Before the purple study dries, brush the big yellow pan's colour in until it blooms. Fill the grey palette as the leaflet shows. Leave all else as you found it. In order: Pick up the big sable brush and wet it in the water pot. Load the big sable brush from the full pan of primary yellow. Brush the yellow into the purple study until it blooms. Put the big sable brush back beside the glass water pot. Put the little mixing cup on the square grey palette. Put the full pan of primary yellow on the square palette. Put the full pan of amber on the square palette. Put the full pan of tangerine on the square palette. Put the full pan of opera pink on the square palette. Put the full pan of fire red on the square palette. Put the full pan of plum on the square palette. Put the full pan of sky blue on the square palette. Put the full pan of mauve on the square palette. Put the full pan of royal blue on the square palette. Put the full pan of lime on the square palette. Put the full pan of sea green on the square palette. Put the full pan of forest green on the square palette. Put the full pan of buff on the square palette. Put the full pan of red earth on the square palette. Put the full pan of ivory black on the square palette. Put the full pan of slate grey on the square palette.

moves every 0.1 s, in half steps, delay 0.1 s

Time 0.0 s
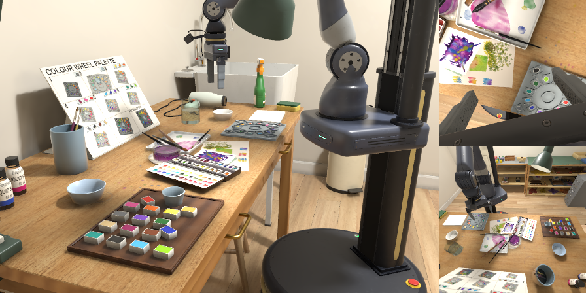C518 R496553566499600500471499596110e566447558

hold
R502504500
R502516500e500516500
R500530500e502534500
R500544500e500544500
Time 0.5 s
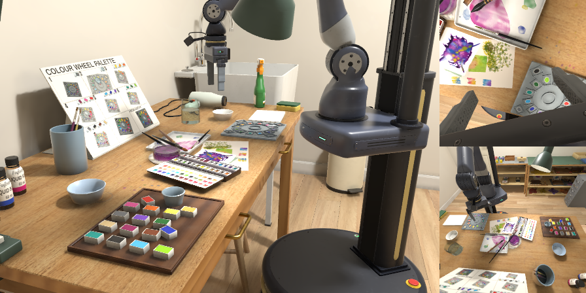C518 R496556566499600500471499596110e566448558

R500552500e496544500
R502550500e496542500
R502542502e500542500
R500538502e502540500
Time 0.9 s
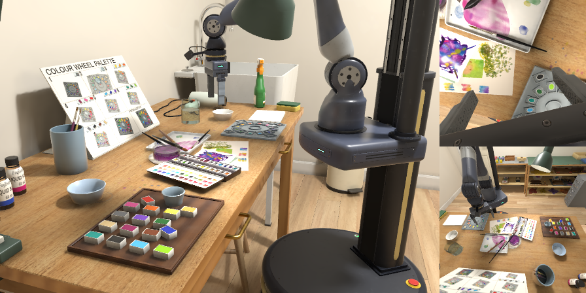C518 R496566566499600500471499596110e565458558

R500540500e500542500
R500540500e500540500
R500540500e500540500
R500534500e504538500
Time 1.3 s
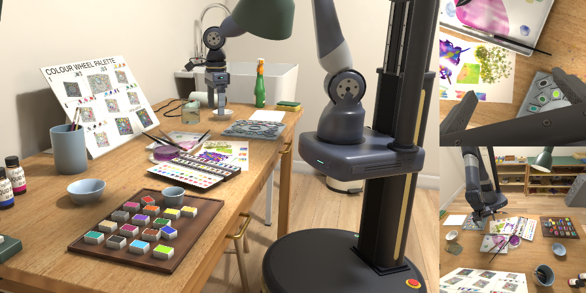C518 R496575566499600500471499596110e565467558

R502522500e508534498
hold
hold
hold
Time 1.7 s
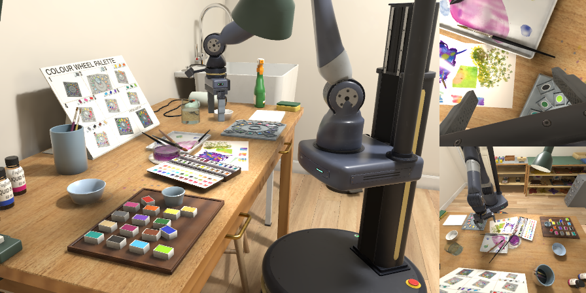C518 R496579566499600500471499596110e566473558

hold
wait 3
Re504506500
hold
R500498500e508514498
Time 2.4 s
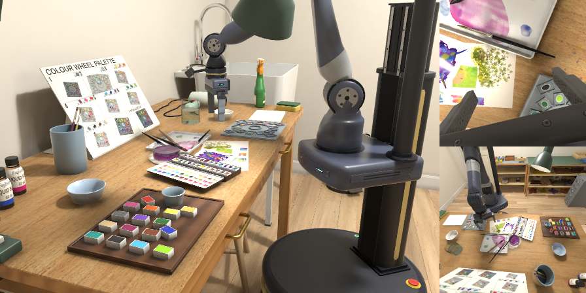C518 R496579566499600500471499596110e566473558

Re512518498
Re512520498
Re512520498
R500498502e514524498
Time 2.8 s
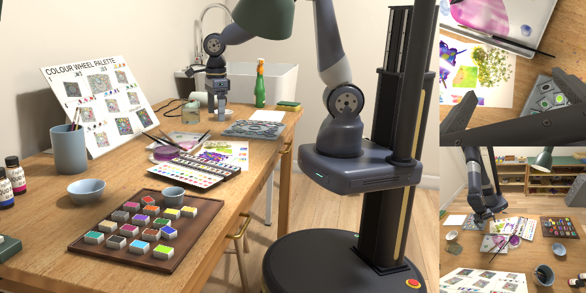C518 R496579566499600500471499596110e569477558

Re516528498
Re516530498
Re516532498
Re516534498
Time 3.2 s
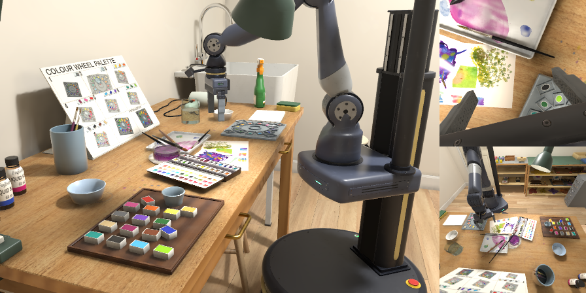C518 R496579566499600500471499596110e572483557

Re516536498
Re514538498
Re514538498
Re512538498
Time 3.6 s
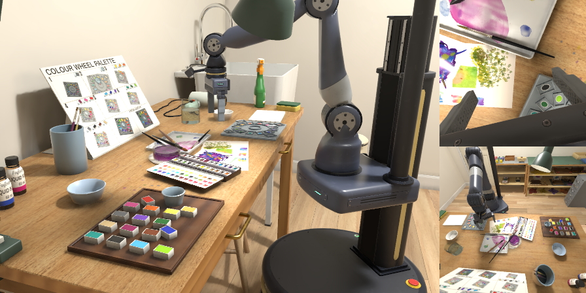C518 R496579566499600500471499596110e575490557

Re510538498
Re510538498
Re510538498
Re508538498
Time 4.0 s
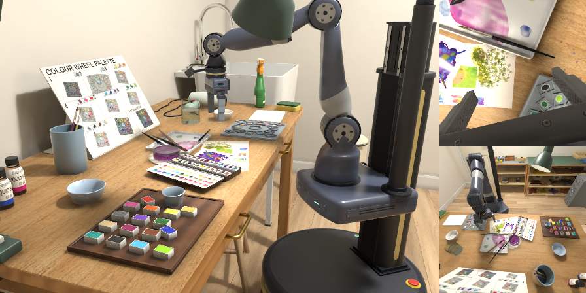C518 R496579566499600500471499596110e578499557

R500500500e506538498
Re506538500
Re506540500
Re504542500
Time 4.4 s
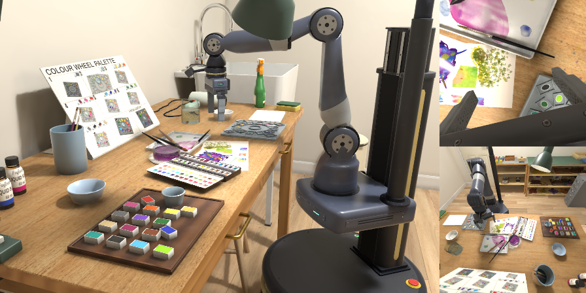C518 R496579566499600500471499596110e580507557

R500500500e504542500
Re502542500
Re502540500
Re500536500
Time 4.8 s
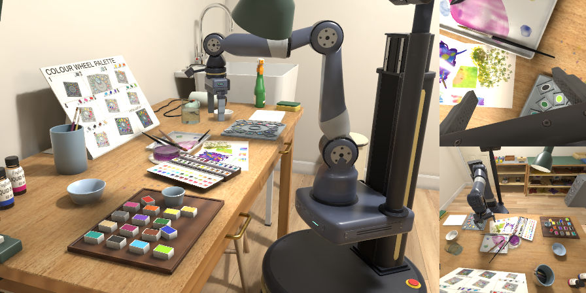C518 R496579566499600500471499596110e581516556

Re500530500
Re500524500
Re498520500
R500502500
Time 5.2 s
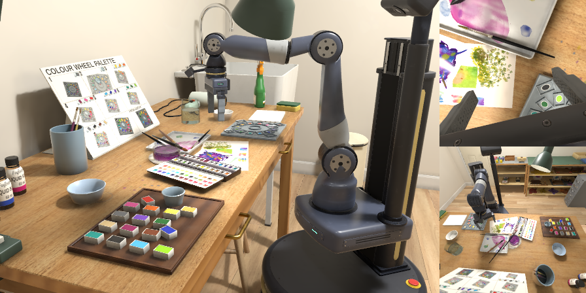C518 R496579566499600500471499596110e581523556

Re500512500
hold
hold
hold
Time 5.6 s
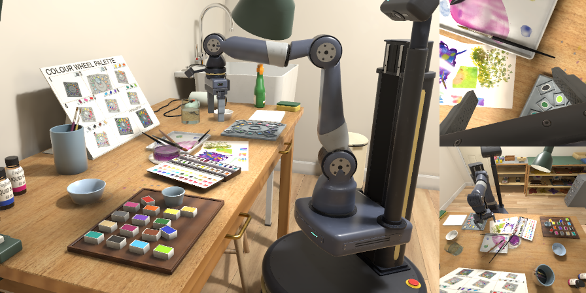C518 R496579566499600500471499596110e580526556

hold
hold
B503505494
B507513484
B512523473
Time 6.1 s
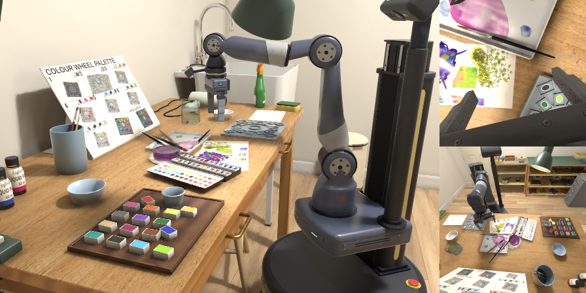C518 R496579566499600500472500596110e580525556

B517532463
B522540453
B526546445
R500500500 B529550439
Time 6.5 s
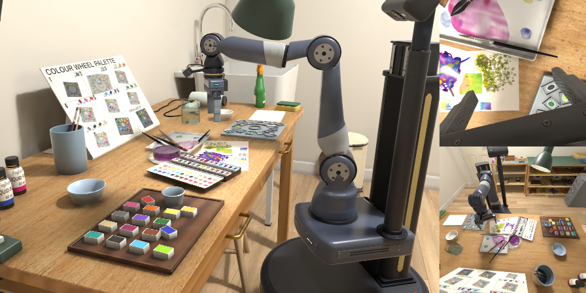C518 R494579564499600500483500598110e577525545

B532555433
B534557430
B534558429
B533556432
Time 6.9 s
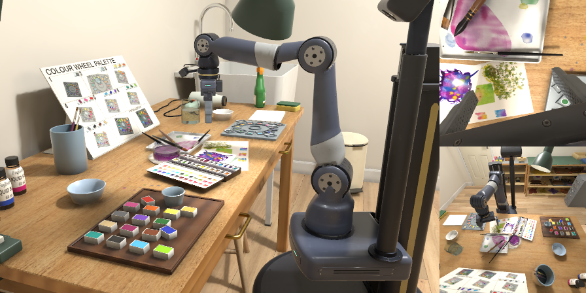C518 R490579561499600501502499600110e567525526

B532555434
B530551438
B525545446
B521538454
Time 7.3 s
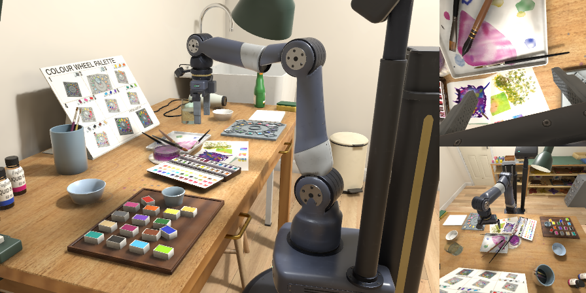C518 R485579559499600501522499597110e554525509

B517531463
B512522473
B507513484
hold
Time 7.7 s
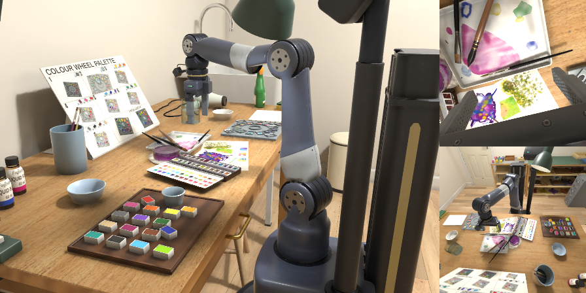C518 R482579558500600501533499594110e545525501

hold
hold
hold
R486500488500504500460
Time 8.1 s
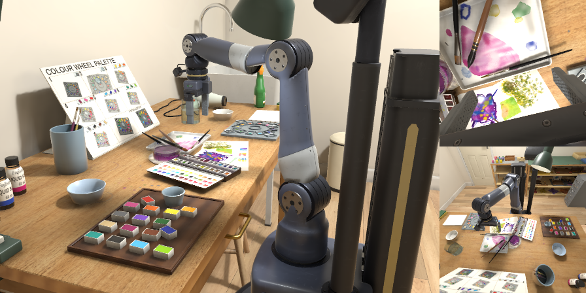C518 R483579559499600501534499594110e544525501

R468500476500510500460
R448500461500516500460
R433500450500522500460
R426502444500528500460
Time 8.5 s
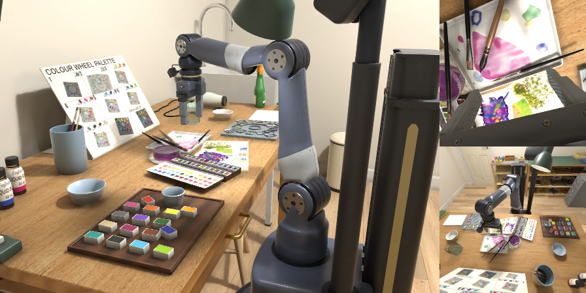C518 R476579554500600501541499591092e542526500

R429506445500532500460
R439508452498532501460
R451508461498532501465
R465508475498530501500
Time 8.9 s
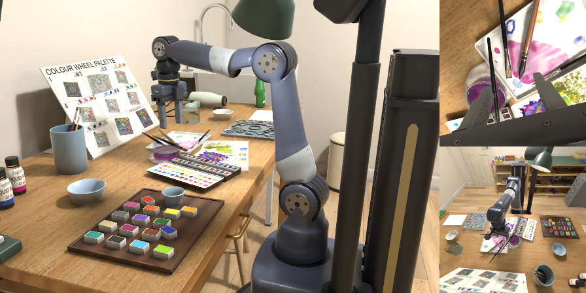C518 R461580542500600501560499580056e535527501

R480508485500526500500
R491508494500520500500
R498506497498512501500
R502502499498506501500
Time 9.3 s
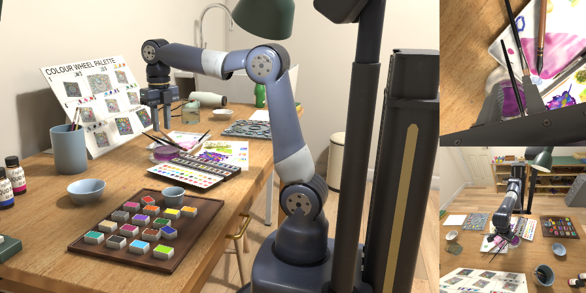C518 R455582538500600501575499566030e531528501

hold
hold
hold
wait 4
R503516500
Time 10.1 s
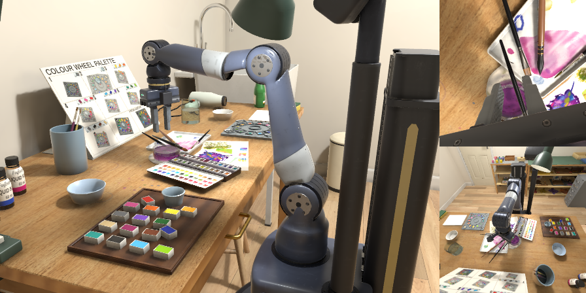C518 R455583538500600500577500564030e531528501

R501532502500502500500
R501534502
R500530500
R502526499
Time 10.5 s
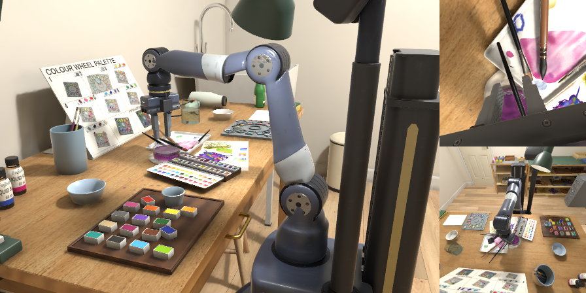C518 R456589538500600500577500564030e531528501

R502522499
R503512500
hold
hold
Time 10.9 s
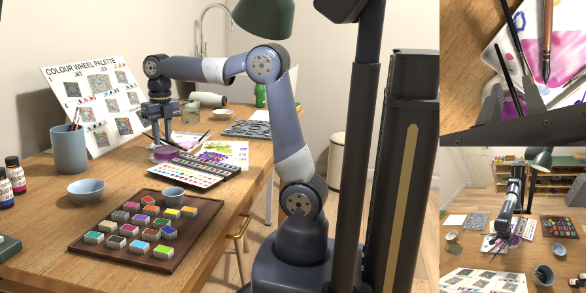C518 R456593538500600500577500564030e531528501

R500498500
R500498500500500500470
hold
hold
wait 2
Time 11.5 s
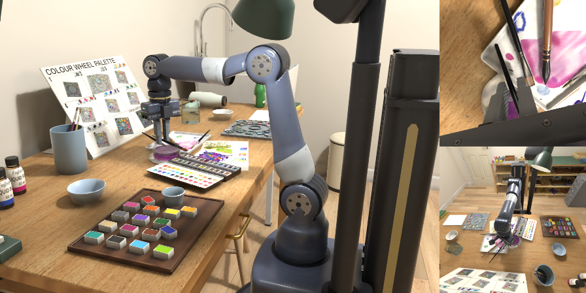C518 R456593538500600500577500564011e531528501

hold
R500496500501500502500
R501480502505500504500
R501460502510502507500
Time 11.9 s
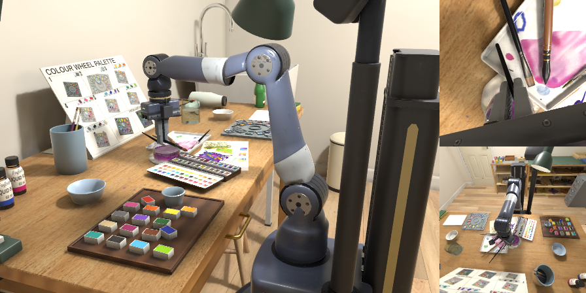C518 R455592538500600500577500564007e532528501

R499448506516502513500
R493444510524504517500
R486450512528504519500
R482456513529504521500
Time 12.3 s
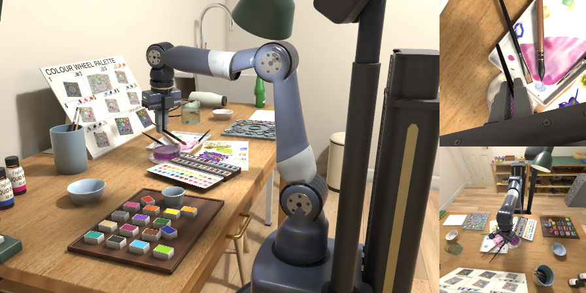C518 R455582539491599512578500562007e537526497

R482460513528504522500
R484460512528504522500
R485462510528504522500
R486464508528504519500
